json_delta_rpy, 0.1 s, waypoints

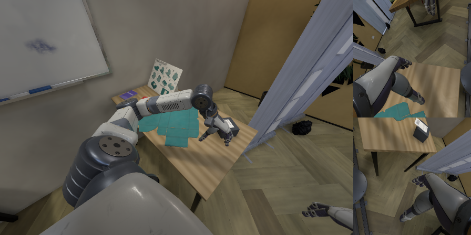R 420 -196 960, -18 -19 -97, 68 69 -26, 96, tips 15 -12 123, 21 106 124, 4 106 125, -13 107 122, -28 104 102. L 437 190 986, -14 4 -99, -69 72 13, 96, tips 15 12 123, 21 -106 124, 4 -106 125, -13 -107 122, -28 -104 102. Base. Head 49 42. Camera 105 63 1413, 49 56 -67, 75 -66 0

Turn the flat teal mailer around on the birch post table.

{"right": {"position": {"x": -0.1, "y": 0.0, "z": 0.1}, "thumb": {"thumb_x": -0.1, "thumb_y": 0.1, "thumb_z": 0.0}, "index": {"index_x": 0.0, "index_y": -0.1, "index_z": 0.0}, "ring": {"ring_x": 0.0, "ring_y": -0.1, "ring_z": 0.0}, "little": {"little_x": 0.0, "little_y": -0.1, "little_z": 0.0}}, "left": {"position": {"x": -3.0, "y": -1.7, "z": -4.5}, "rotation": {"roll": 1.5, "pitch": 0.4, "yaw": -0.3}}}
